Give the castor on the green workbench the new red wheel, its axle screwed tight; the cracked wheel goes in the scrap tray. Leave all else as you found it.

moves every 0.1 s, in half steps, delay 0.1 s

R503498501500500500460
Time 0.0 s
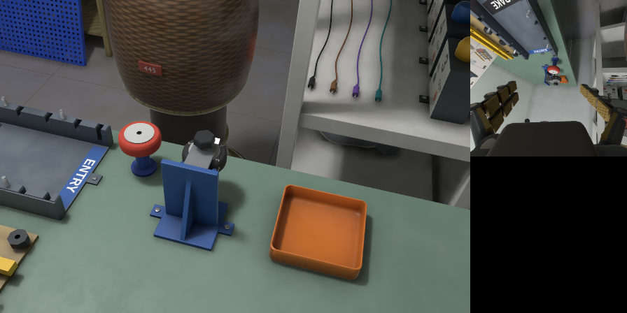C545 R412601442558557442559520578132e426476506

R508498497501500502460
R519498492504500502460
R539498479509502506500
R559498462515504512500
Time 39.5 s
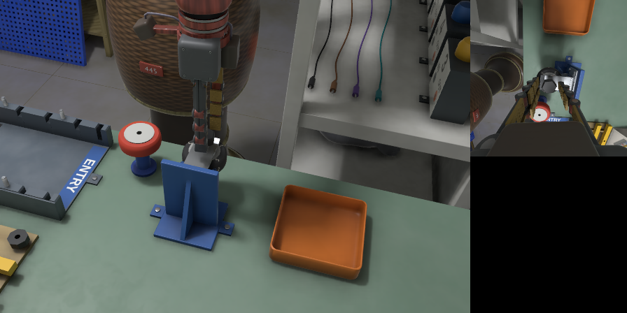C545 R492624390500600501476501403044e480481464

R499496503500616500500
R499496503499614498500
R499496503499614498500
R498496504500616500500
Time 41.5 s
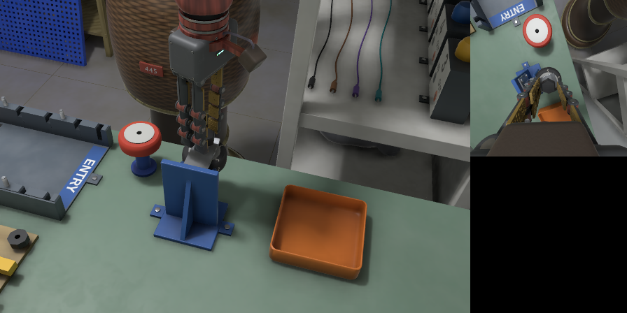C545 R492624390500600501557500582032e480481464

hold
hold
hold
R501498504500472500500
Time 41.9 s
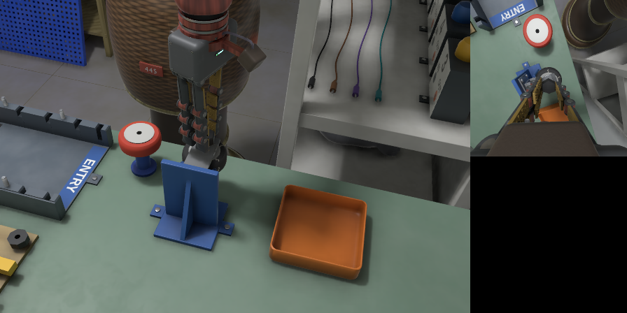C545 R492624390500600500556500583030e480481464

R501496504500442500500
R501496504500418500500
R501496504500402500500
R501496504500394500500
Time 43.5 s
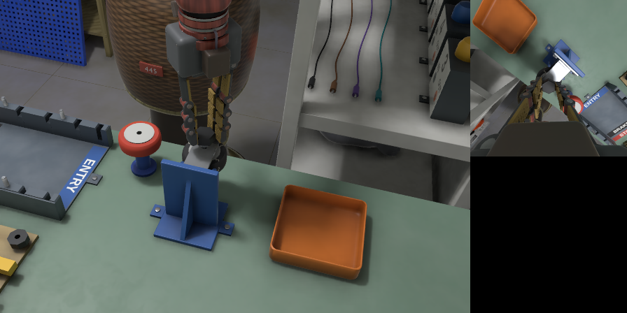C545 R492624390500600500418500443030e480481464

R498496504500394500500
R498496504500394500500
R499494503500392500500
R499494503500392500500
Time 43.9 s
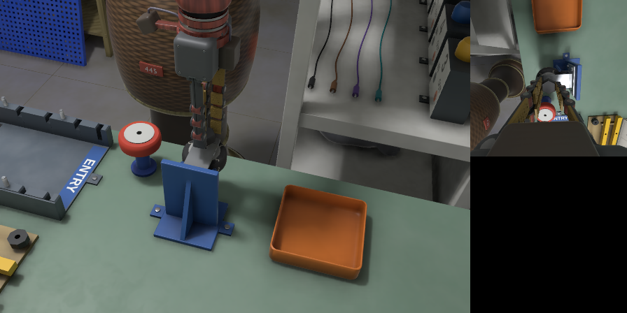C545 R492624390500600500481500402030e479481464

R499494503500394500500
R498496501498394501500
R498496501498392501500
R499496503500392500500
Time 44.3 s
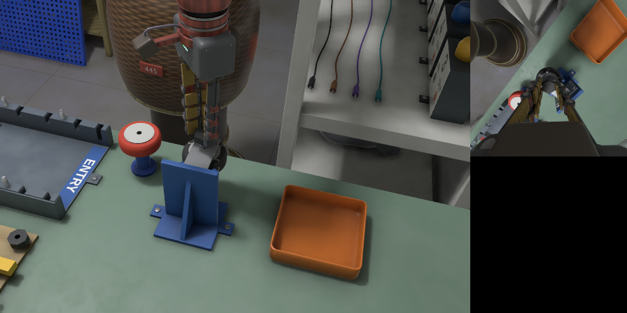C545 R492624390500600500555500417030e479481464

R499494503500394500500
R499496503500400500500
R498496504500412500500
R498496504500446500500
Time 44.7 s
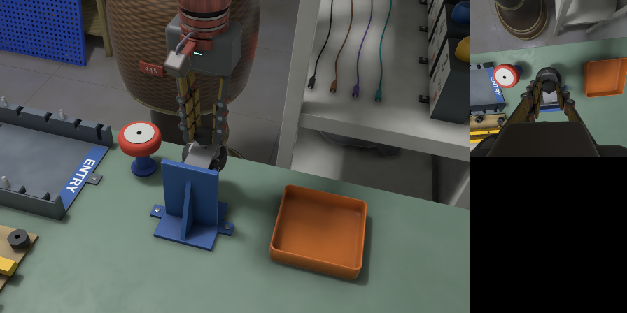C545 R492623390500600501597500476030e480481465

hold
hold
hold
R499488503500514500500
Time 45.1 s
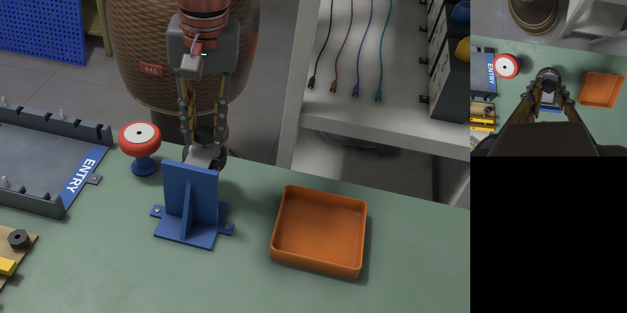C545 R492623390500600501600500491030e479481465

R499476503500532500500
R499462503499556498500
R498450501499578498500
R497444502500590500500
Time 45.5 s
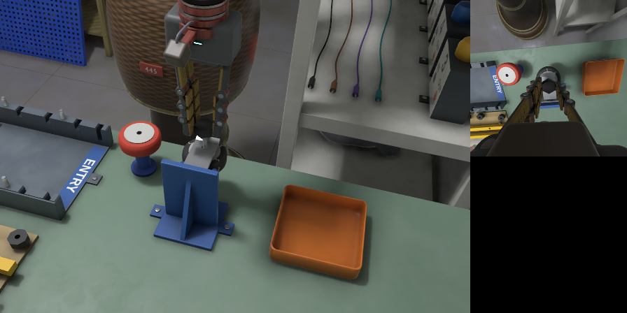C545 R492618390500600500593500463030e479479467

R497444502500592500500
R492450506500594500500
R482458510502594499500
R470470516502594499500
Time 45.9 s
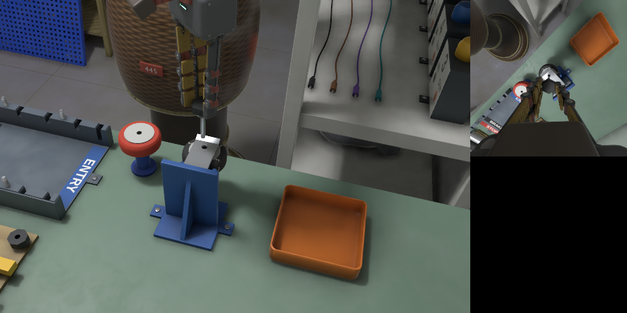C545 R491608391500600500549500413030e478475473

R460480520500594500500
R454490524500594500500
R452494522500594500500
R452502525500594500500
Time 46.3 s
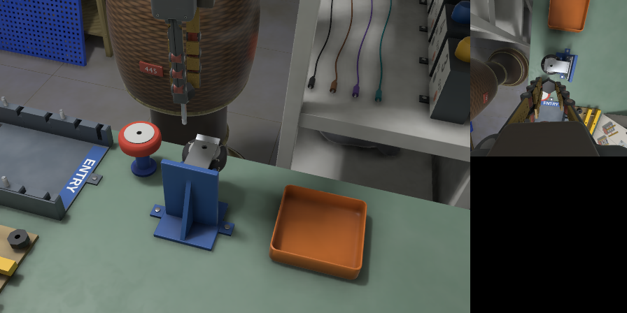C545 R481605395501600500474500403030e474472478

R452506522500594500500
R454512521500594500500
R456516520500594500500
R457518522500594500500
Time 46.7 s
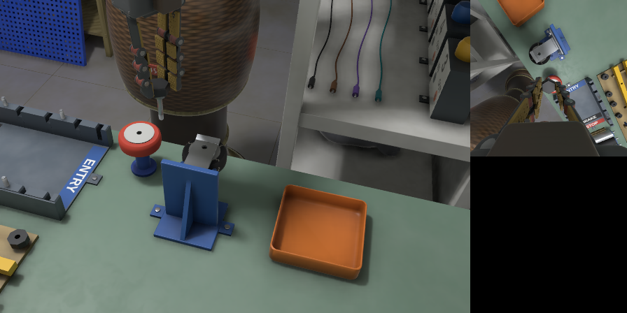C545 R473607399500600500424500435030e471472480

R458522524500594500500
R463528520500592500500
R470530516500588500500
R481526511500568500500
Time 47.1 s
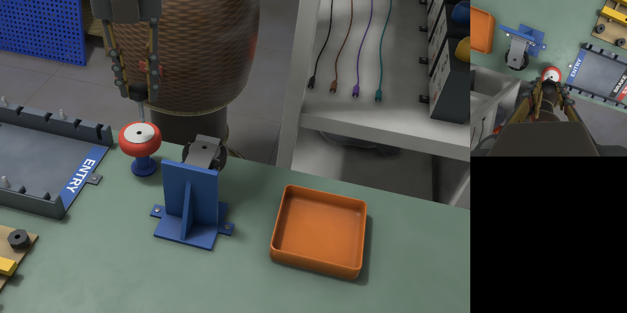C545 R465613402500600500400500496030e468472480

R490518507500546500500
R498506504500524500500
R499498503
hold
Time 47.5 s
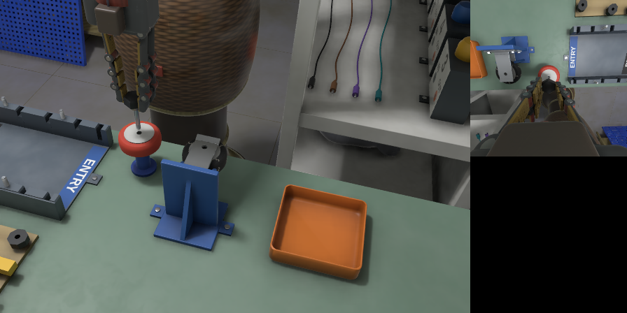C545 R464617403500600500403500526030e467474477

hold
R498498504
R498500504
R498504504
R499506503
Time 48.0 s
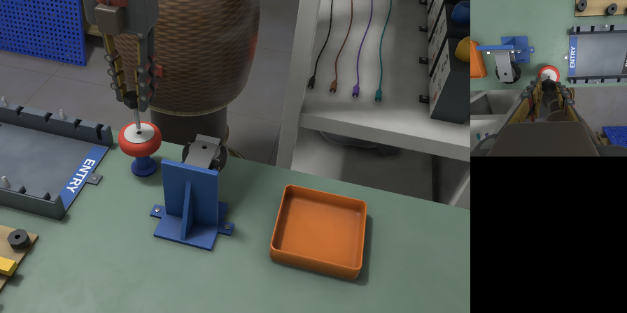C545 R463617403500600500403500525030e467474477

R499508503
R499506503
R498506504
R498508504
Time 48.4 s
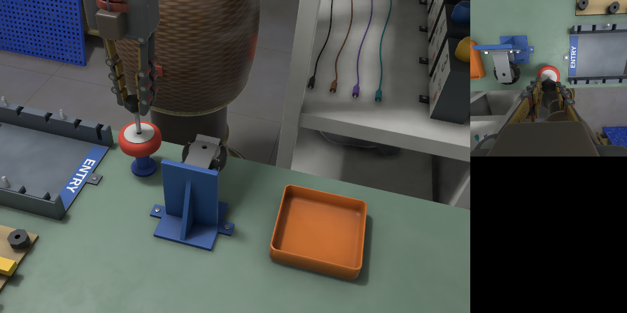C545 R463619403500600500403500525030e467475476

R498508504
R499508503
R499508503
R499508503
